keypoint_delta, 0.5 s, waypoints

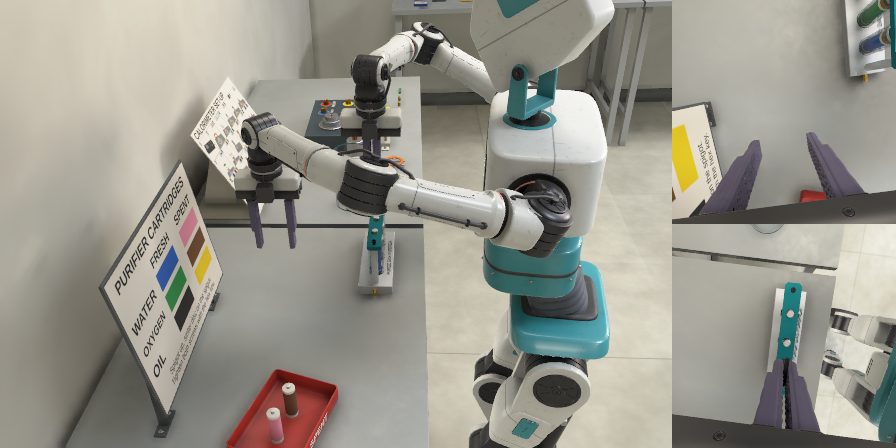R 39 740 1298, 0 100 0, 99 0 -13, 4. L -176 792 1146, 0 100 0, 99 0 -10, 60. Base. Camera 995, -3 55 83, 100 6 0

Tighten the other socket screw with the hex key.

R494506459514499480488499519 L500500500 B500500500
